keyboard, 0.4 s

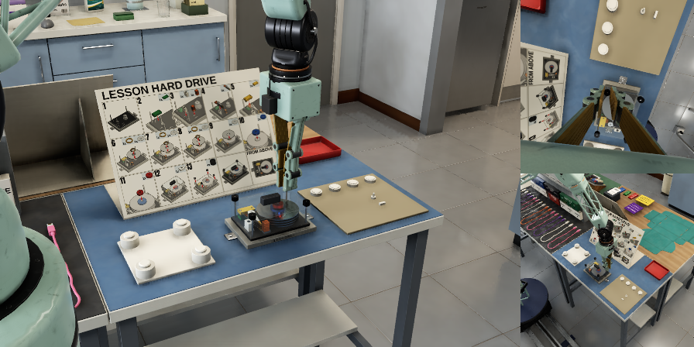R 63 583 1161, 0 100 0, 52 0 -85, 14. Base. Camera 665, 0 44 90, 100 0 0

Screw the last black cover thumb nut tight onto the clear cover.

> e13 x5
